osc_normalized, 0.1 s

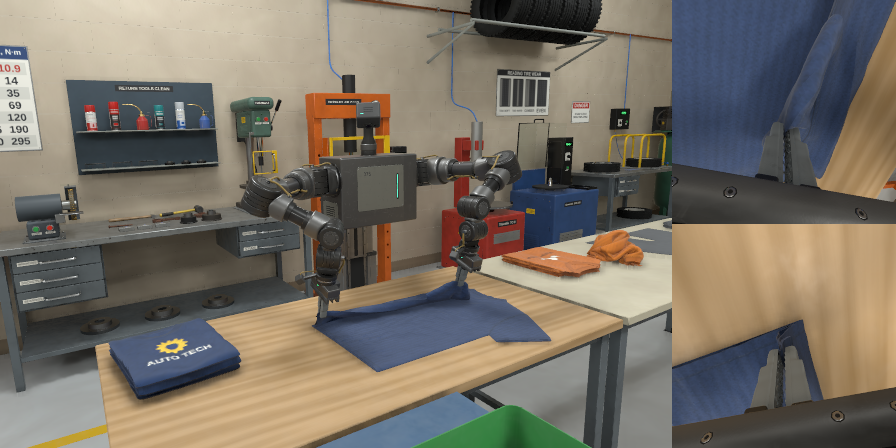R 349 -385 61, -29 0 -96, -96 0 29, 5. L 430 129 89, -29 0 -96, -96 0 29, 4. Base. Camera 1617 -1022 621, -86 47 -19, 49 87 -3

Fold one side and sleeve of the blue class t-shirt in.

[0.006, 0.001, -0.018, 0.011, 0.054, -0.001, 0.88, 0.036, 0.001, -0.039, 0.004, 0.045, 0.000, 0.88, 0.000, 0.000, 0.000]
